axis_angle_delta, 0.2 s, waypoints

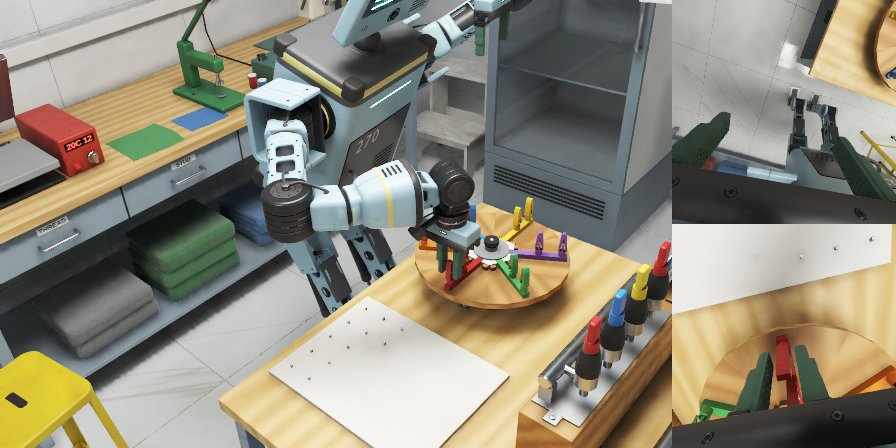R 474 -279 128, 0 0 -100, -99 10 0, 26. L 276 256 400, 0 0 -100, 0 -100 0, 110. Base. Camera 1044 -1263 1023, -55 62 -56, 78 61 -8

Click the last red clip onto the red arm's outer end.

right position: 0.0 0.0 0.2
left position: 0.0 0.0 0.0
base: 0.0 0.0 0.0
